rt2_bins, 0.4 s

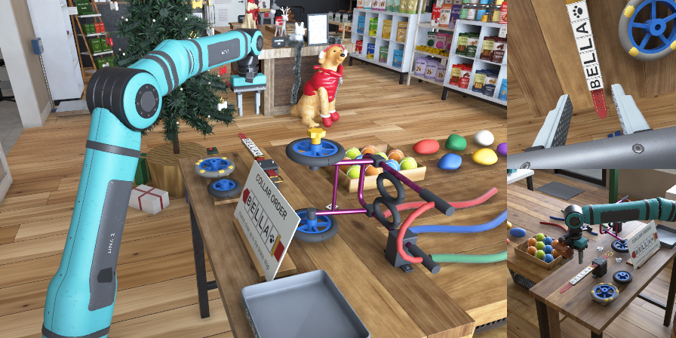R 520 686 201, 0 0 -100, -98 -18 0, 48. Camera 378 -570 598, 11 89 -44, 99 -13 -1

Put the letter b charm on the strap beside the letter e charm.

1 128 128 128 128 128 128 144
